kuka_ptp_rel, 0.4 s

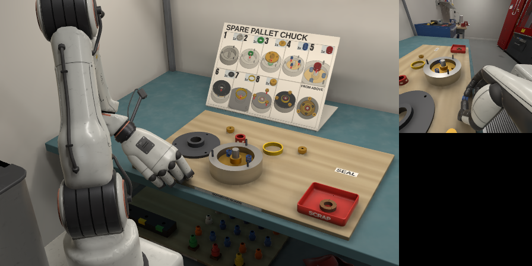R joints -40 17 130 -68 77 169, 462 86 11, 48 -15 -87, -30 -95 0, 1, tips 24 48 155, 26 80 157, 9 61 97, -14 57 87, -30 57 78. Torso joints 481. Base. Camera -450 -595 776, 72 49 -49, 53 -85 -6

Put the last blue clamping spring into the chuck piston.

PTP_REL {A1 0.00, A2 -0.47, A3 -0.02, A4 0.01, A5 0.42, A6 -0.53}
GRIP(0.0)
SET_middle({middle_x 0.1, middle_y 2.4, middle_z -1.9})
SET_ring({ring_x -0.9, ring_y 2.2, ring_z -1.6})
SET_little({little_x 0.0, little_y 0.3, little_z -2.2})
